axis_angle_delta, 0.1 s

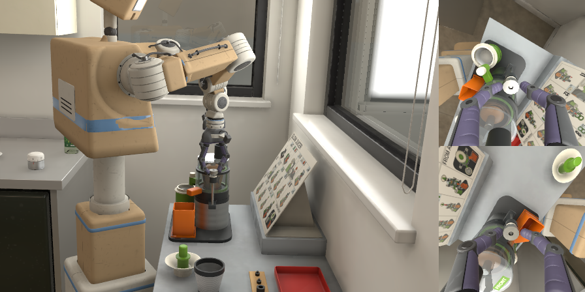R 349 -63 1015, 0 0 -100, -100 -2 0, 30, tips 0 -24 146, 0 23 146. L 446 110 1015, 0 0 -100, 100 2 0, 30, tips 0 22 146, 0 -24 147. Base. Camera -460 -1454 1525, 49 83 -26, 86 -50 4

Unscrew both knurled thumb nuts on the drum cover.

right position: 0.0 0.0 0.0; rotation: 0.01 -0.01 -1.00 29.5; gripper: 3.3; thumb: 0.0 -0.1 0.0; index: 0.0 0.2 0.0
left position: -0.1 0.0 0.0; rotation: 0.00 0.00 -1.00 29.5; gripper: 3.5; thumb: 0.0 0.3 0.0; index: 0.0 -0.3 0.0
base: 0.0 0.0 0.0
